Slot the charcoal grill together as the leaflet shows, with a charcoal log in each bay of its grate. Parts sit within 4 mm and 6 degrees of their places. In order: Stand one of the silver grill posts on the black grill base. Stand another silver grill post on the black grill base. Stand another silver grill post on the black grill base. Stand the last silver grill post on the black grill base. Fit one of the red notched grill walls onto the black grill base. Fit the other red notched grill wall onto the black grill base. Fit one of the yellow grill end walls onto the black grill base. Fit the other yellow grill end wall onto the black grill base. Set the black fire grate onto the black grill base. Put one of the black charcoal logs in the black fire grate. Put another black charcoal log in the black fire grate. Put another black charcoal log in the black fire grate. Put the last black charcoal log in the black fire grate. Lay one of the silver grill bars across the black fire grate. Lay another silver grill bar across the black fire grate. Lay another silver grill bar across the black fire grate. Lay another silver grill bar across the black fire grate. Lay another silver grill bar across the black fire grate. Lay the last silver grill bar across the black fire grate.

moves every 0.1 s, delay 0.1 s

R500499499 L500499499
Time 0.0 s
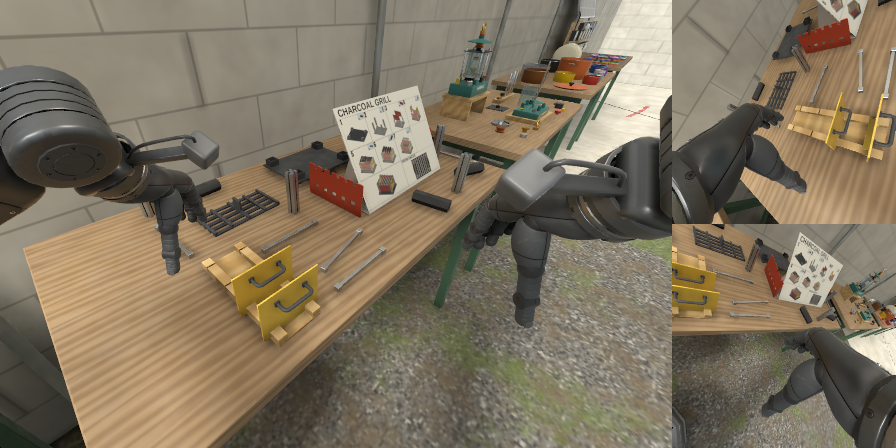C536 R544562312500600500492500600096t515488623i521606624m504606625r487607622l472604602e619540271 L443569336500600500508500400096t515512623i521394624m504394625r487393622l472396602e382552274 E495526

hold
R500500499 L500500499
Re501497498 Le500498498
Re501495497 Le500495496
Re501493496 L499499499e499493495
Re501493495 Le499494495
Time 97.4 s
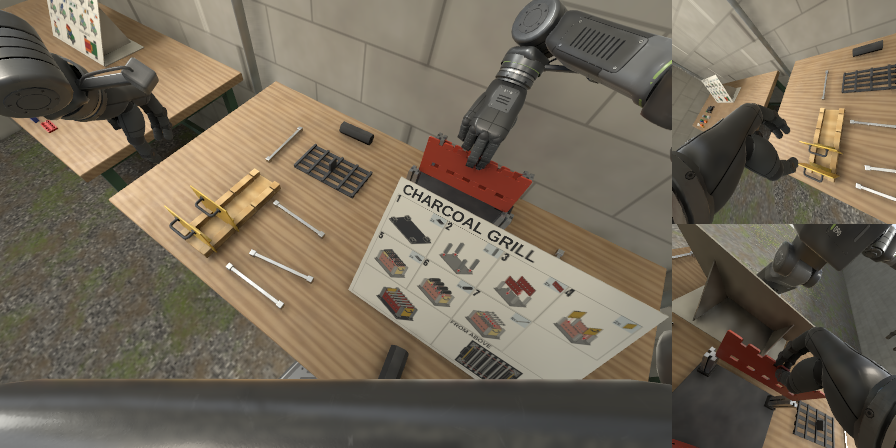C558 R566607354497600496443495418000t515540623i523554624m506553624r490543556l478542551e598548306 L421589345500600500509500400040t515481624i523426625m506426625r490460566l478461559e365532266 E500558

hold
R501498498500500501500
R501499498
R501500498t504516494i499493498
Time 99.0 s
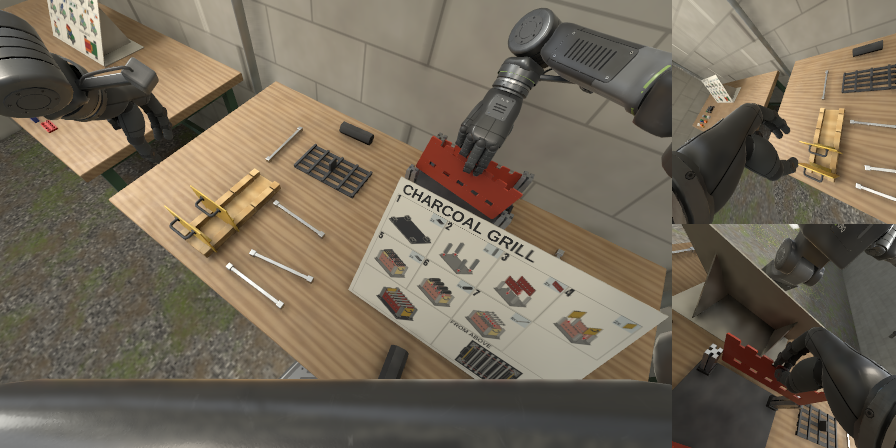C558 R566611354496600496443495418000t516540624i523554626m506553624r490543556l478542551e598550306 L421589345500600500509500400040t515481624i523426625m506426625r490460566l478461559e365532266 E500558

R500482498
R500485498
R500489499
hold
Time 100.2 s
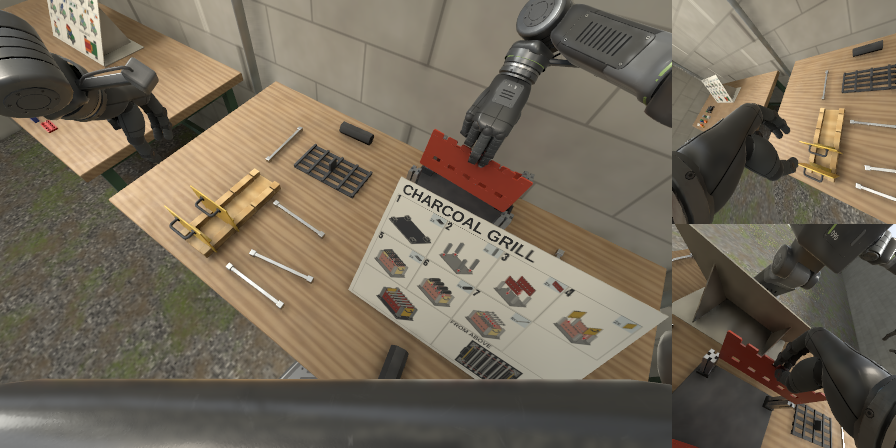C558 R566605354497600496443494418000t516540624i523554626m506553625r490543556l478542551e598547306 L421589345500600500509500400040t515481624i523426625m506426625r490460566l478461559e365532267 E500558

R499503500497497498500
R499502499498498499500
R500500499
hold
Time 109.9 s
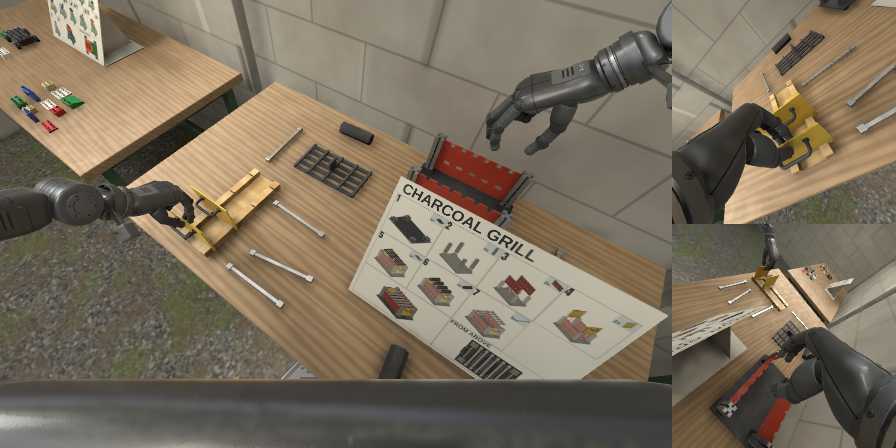C558 R572589346500600500405500532040t515519624i523574626m507574625r490541566l479539560e627541271 L409644343502600505441505419002t515461625i524445626m506444626r490460566l479460560e363553265 E500558

Lt501491497i499503499m500502498r500500499l500500499
Lt502484494i498505497m500505496r500500497l500500497
Lt502480491i498507496m499507495l501500497
Lt502482492i498508496r500500497
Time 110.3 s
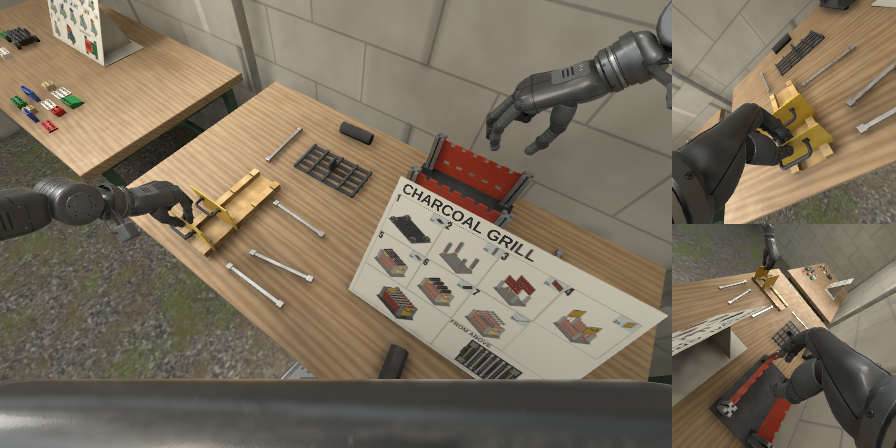C558 R572589346500600500405500532040t515519624i523574626m507574625r490541566l479539560e627541271 L409643343502600505441505419000t515459625i524446626m507445626r490460565l478460558e363553265 E500558

Li498510496m499509495r500500497l501499498
L500495500t502483494m500509496l501500498
L500488499r500500497l500500498
L498477500500501500500t502482493r500500497l500500498
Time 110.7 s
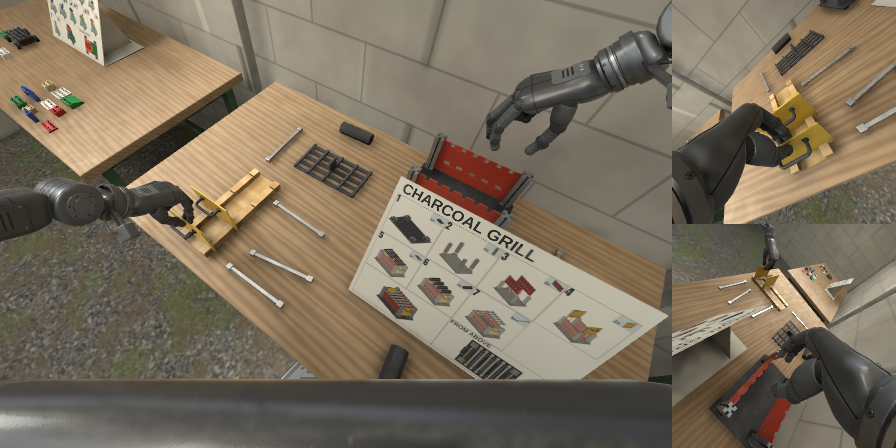C558 R572589346500600500405500532040t515519624i523574626m507574625r490541566l479539560e627541271 L409644342502600504441505419000t515459624i523446625m506446625r490460562l479460555e363553265 E500558

L495467499
L486459499500503500500i498509497r500499497l500499498
L477455497499505500500
L467455497499507500500
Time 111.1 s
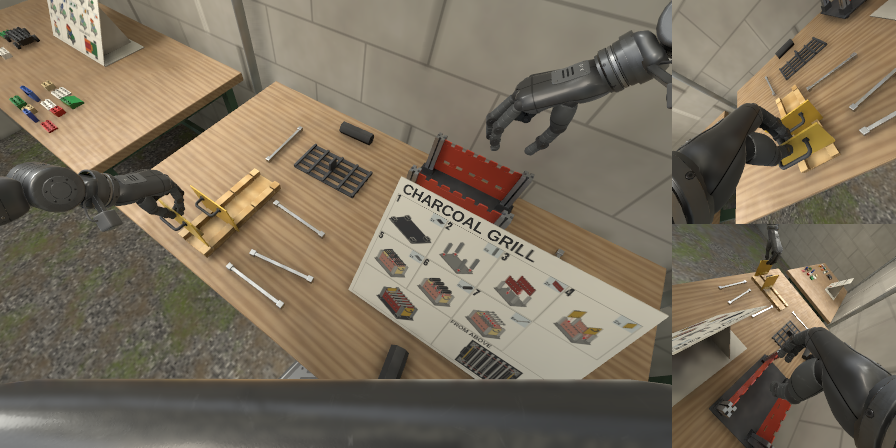C558 R572589345500600500405500532040t515519624i523574626m507574625r490541567l479539560e627541270 L406633342502600504440504420000t515459625i523446625m507446625r490460559l479460553e361551259 E500558

L459456497499509501500r500499499l500499499
L454458497499510501500
L452461497499510501500
L450464496499509501500r499499499l500500499
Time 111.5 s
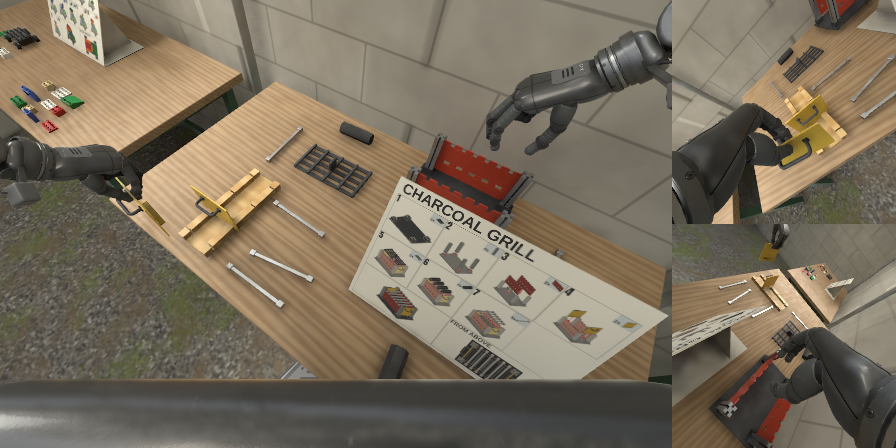C558 R572588346500600500405500532040t515519624i523574626m507574625r490541566l479539560e627541271 L391616342501600503431503428000t515459625i523446626m507446625r490458557l478458552e360549251 E500558

L449467496499509502500
L454472497499509502500
L462478498499507501500
L473485498499505501500
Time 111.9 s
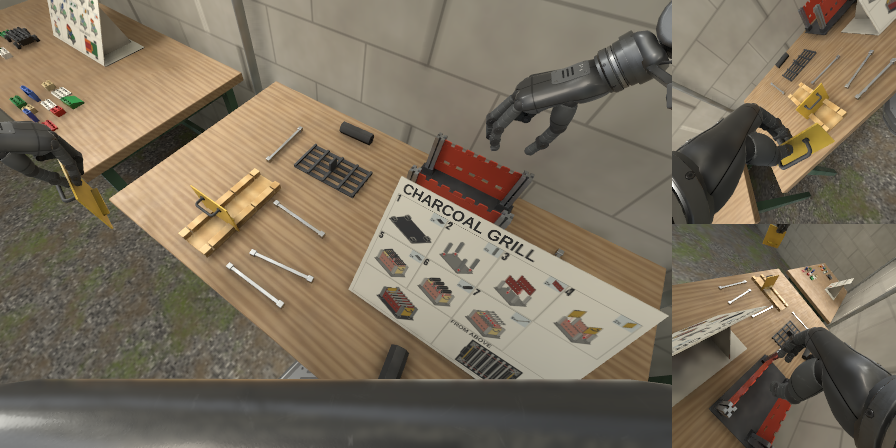C558 R572588346500600500405500532040t515519624i523574626m507574625r490541566l479539560e627541271 L372604340500600502423502437000t515459625i523446626m507446625r490458556l478458551e360548251 E500558

L485491499
L494495499
L499496499
hold
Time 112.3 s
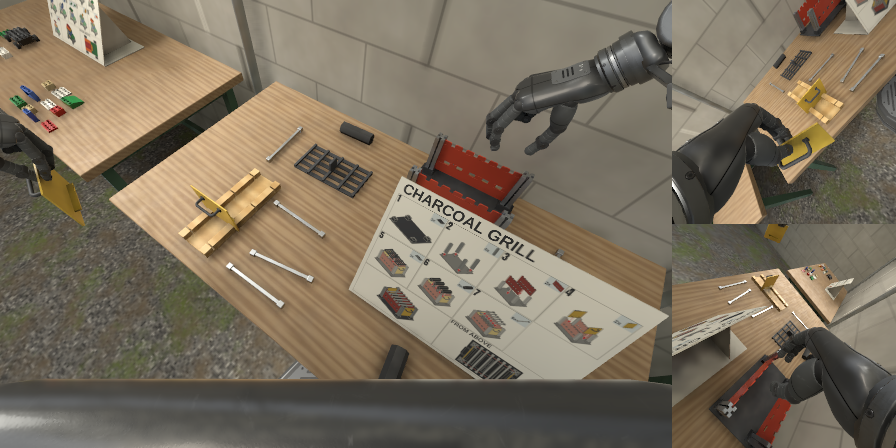C558 R572589345500600500405500532040t515519624i523574626m507574625r490541567l479539560e627541271 L364600340500600501420501440000t515459625i523446626m507446625r489458556l478458551e360548253 E500558

hold
hold
hold
hold
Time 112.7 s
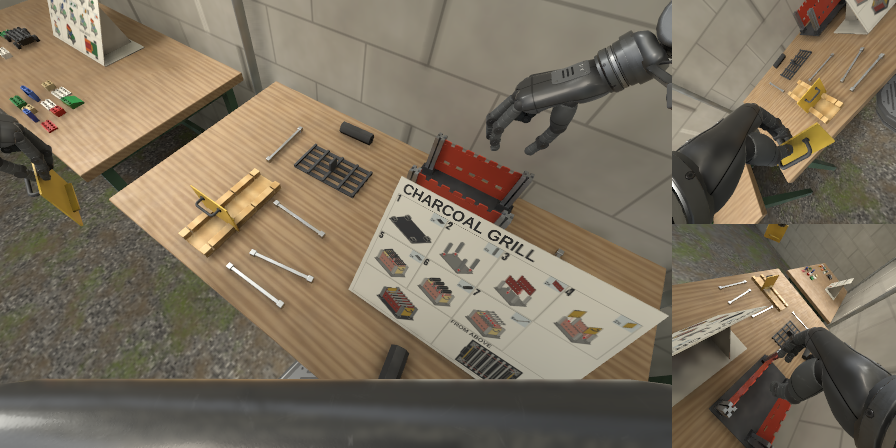C558 R572588346500600500405500532040t515519624i523574626m507574625r490541566l479539560e627541271 L364600340500600501420500440000t515459625i523446626m507446625r489458556l478458551e360548253 E500558

hold
L502498499
hold
hold
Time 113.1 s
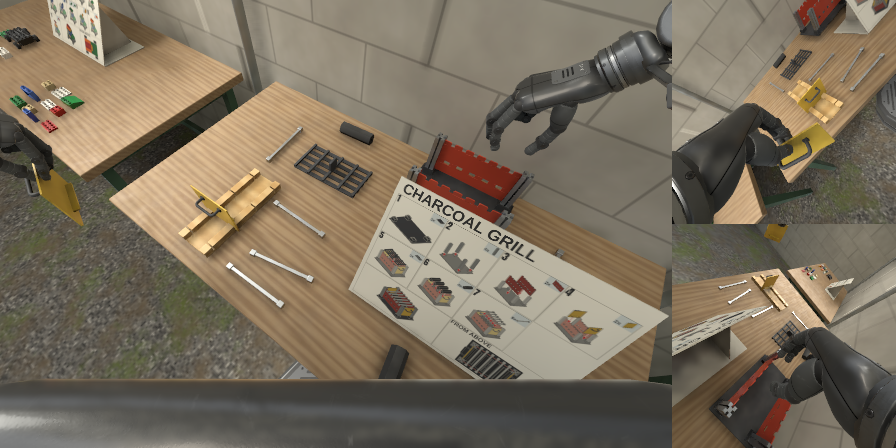C558 R572588346500600500405500532040t515519624i523574626m507574625r490541567l479539560e627541271 L364600340500600501420500440000t515459625i523446626m507446625r489458556l478458551e360548253 E500558

hold
B500500498
B500500493
B499500485
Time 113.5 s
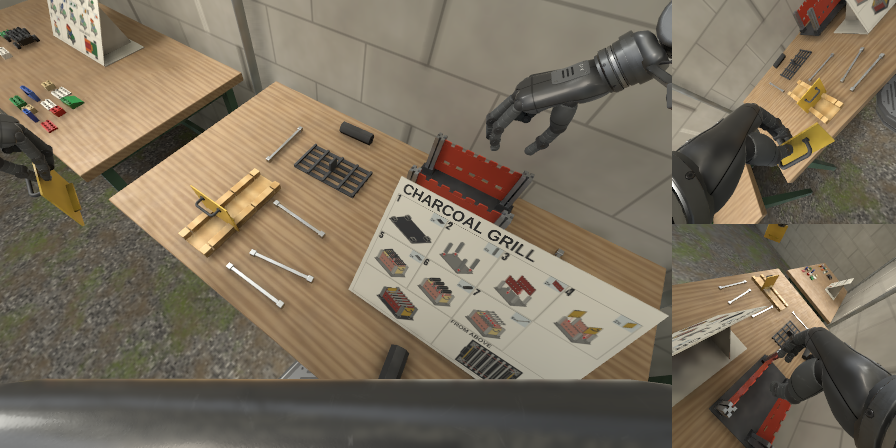C558 R572588346500600500405500532040t515519624i523574626m507574625r490541566l479539560e627541271 L364600340500600501420500440000t515459625i523446626m507446625r489458556l478458551e360548253 E500558

B499499477
B499499469
B498499461
B497499454
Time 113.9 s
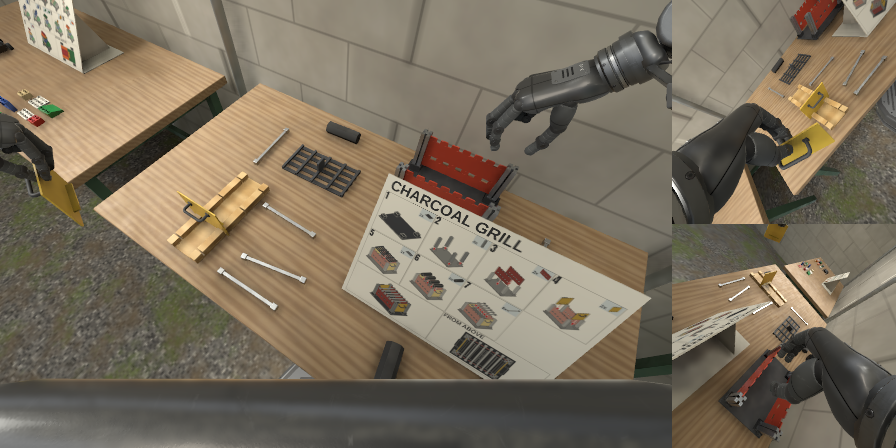C558 R572588346500600500405500532040t515519624i523574626m507574625r490541567l479539560e627541271 L364600340500600501420500440000t515459625i523446626m507446625r489458556l478458551e360548253 E500558

L501497499 B497499447
B497499441
B497499436
B497499432
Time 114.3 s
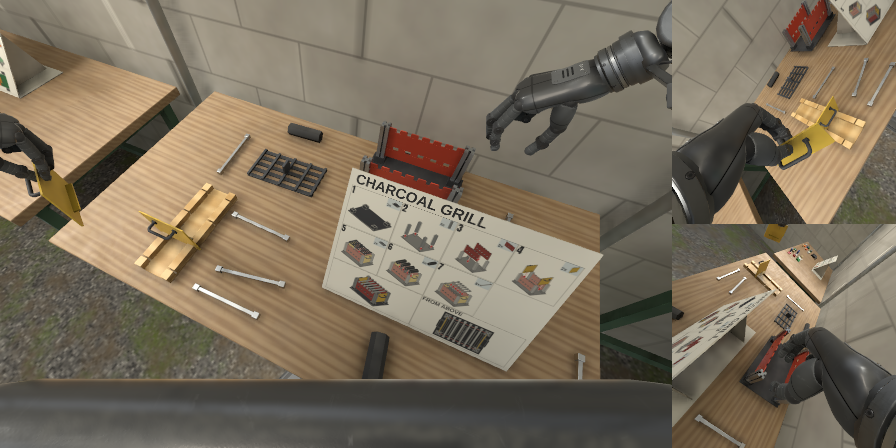C558 R572588346500600500405500532040t515519624i523574626m507574625r490541567l479539560e627541271 L364600340500600501420500440000t515459625i523446626m507446625r489458556l478458551e360548253 E500558

B497499427
B496499424
B496498421
B496498420
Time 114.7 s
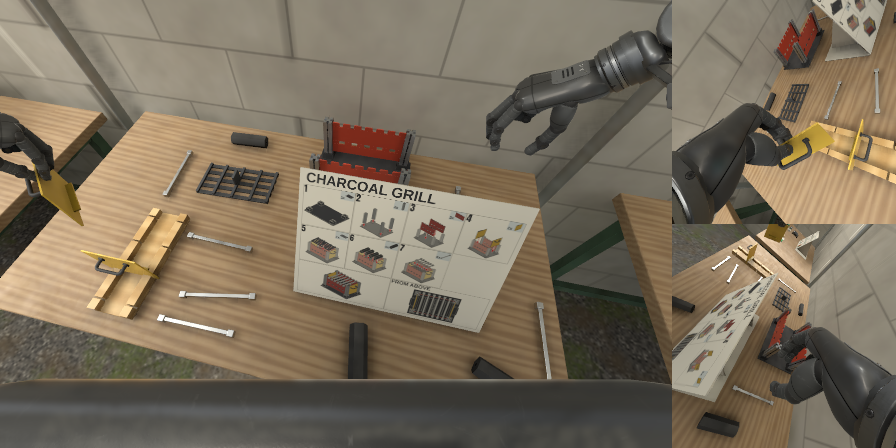C558 R572589345500600500405500532040t515519624i523574626m507574625r490541567l479539560e627541270 L364600340500600501420500440000t515459625i523446626m507446625r489458556l478458551e360548253 E500558

B496498417
Lt503483493m498510495r500499500 B496499416
B496499417
B496499419
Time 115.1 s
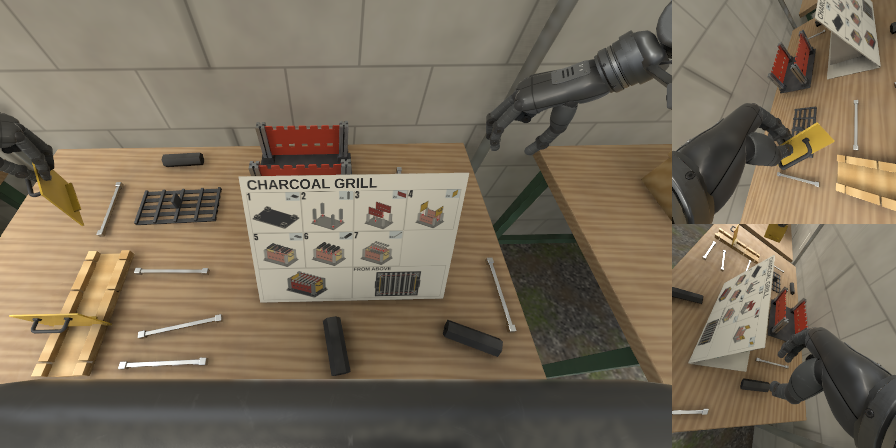C558 R572589346500600500405500532040t515519624i523574626m507574625r490541567l479539560e627541271 L364600340500600501420500440000t515459624i523446626m507446625r490457556l478458551e360548253 E500558

Lt503482493m500508496 B496498421
B496498423
B497499427
B497499431
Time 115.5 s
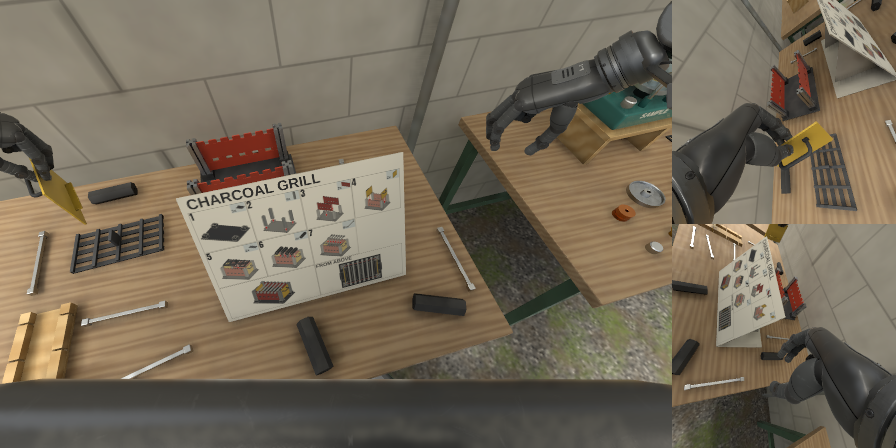C558 R572588345500600500405500532040t515519624i523574626m507574625r490541567l479539560e627541271 L364600340500600501420500440000t515459625i523446626m506446625r490457556l478458551e360548253 E500558

B497499437
B497499441
B497499447
B498499453
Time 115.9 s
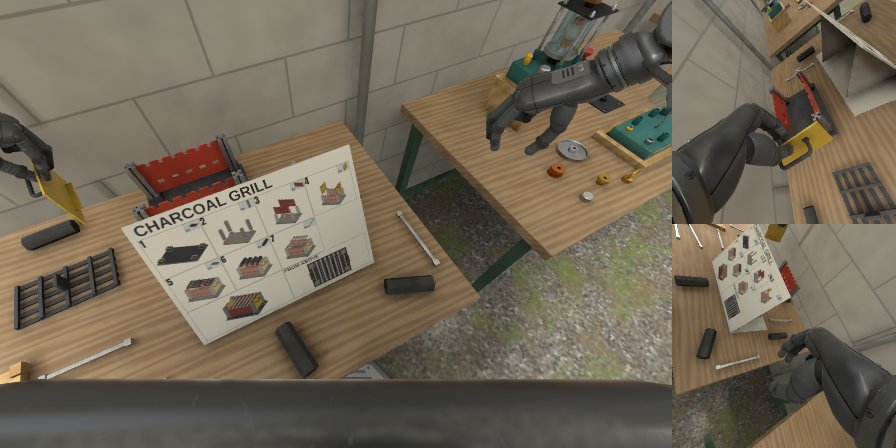C558 R572589345500600500405500532040t515519624i523574626m507574625r490541567l479539560e627541270 L364600340500600501420500440000t516459625i523446626m507446625r490457556l478458551e360548253 E500558

B498499461
B499499468
B499499476
B499500484
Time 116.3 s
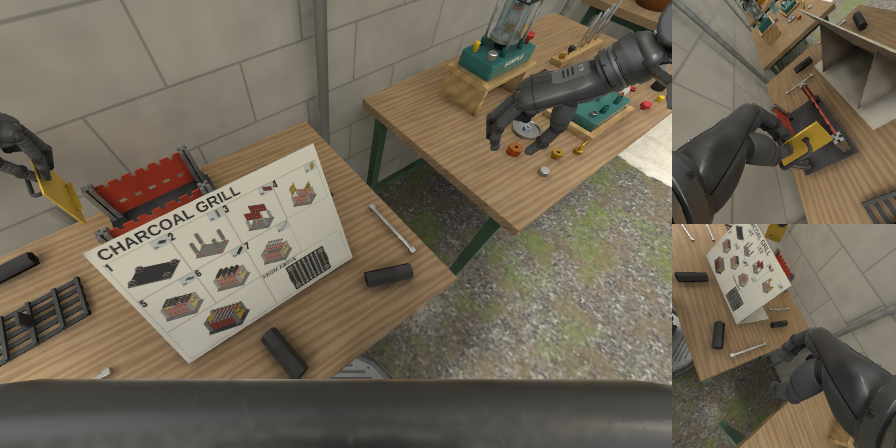C558 R572589346500600500405500532040t515519624i523574626m507574625r490541567l479539560e627541271 L364600340500600501420500440000t516459625i523446626m507446625r490457556l478458551e360548253 E500558

B499500492
hold
hold
hold
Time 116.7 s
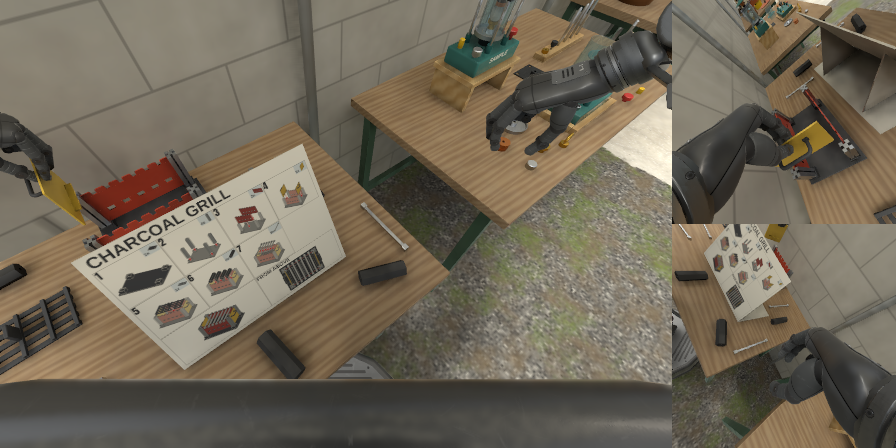C558 R572588346500600500405500532040t515519624i523574626m507574625r490541567l479539560e627541271 L364600340500600501420500440000t516459625i523446626m507446625r490457556l478458551e360548253 E500558

hold
L500498497
L498500495500499500500
L496502493
